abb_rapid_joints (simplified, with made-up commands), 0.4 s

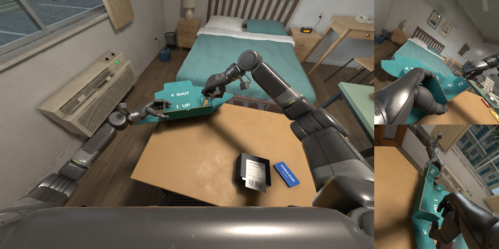R joints 65 33 -54 79 89 -75 -49, 544 -123 975, 10 1 -99, 12 99 3, 12, tips 17 27 106, 18 65 107, 7 43 74, -10 40 65, -21 39 59. L joints 20 38 -30 95 110 -33 7, 486 99 942, -7 -96 -26, -99 9 -9, 56, tips 17 -10 126, 21 -87 126, 4 -75 124, -12 -85 121, -29 -88 109. Torso joints 330. Base. Head 0 54. Camera 73 1 1411, 57 0 -82, 0 -100 0
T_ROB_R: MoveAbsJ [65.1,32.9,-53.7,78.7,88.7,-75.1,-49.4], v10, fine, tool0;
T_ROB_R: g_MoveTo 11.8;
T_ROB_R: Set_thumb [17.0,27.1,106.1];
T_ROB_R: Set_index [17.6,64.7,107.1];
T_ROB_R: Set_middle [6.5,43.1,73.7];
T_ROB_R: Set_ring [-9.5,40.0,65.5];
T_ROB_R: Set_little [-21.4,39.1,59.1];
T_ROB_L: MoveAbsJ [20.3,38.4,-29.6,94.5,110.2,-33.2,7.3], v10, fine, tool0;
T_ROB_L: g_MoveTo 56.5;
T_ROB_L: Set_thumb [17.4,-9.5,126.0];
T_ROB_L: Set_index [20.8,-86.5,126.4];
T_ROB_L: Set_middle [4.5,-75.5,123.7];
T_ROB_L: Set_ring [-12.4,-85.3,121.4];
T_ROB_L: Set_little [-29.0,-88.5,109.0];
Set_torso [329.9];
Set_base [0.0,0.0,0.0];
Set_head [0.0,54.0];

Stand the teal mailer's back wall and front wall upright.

T_ROB_R: MoveAbsJ [62.6,32.5,-54.0,77.7,87.8,-73.1,-51.4], v80, fine, tool0;
T_ROB_R: g_MoveTo 0.0;
T_ROB_R: Set_thumb [18.2,41.6,101.0];
T_ROB_R: Set_index [19.7,51.6,101.3];
T_ROB_R: Set_middle [6.6,43.1,71.7];
T_ROB_R: Set_ring [-9.5,41.0,63.5];
T_ROB_R: Set_little [-21.4,39.1,57.1];
T_ROB_L: MoveAbsJ [20.2,38.3,-29.5,94.5,110.3,-33.2,7.1], v10, fine, tool0;
T_ROB_L: g_MoveTo 41.4;
T_ROB_L: Set_thumb [13.2,-46.6,120.0];
T_ROB_L: Set_index [20.3,-69.2,126.6];
T_ROB_L: Set_middle [4.6,-69.4,122.5];
T_ROB_L: Set_ring [-12.4,-82.3,121.5];
T_ROB_L: Set_little [-25.2,-83.4,110.0];
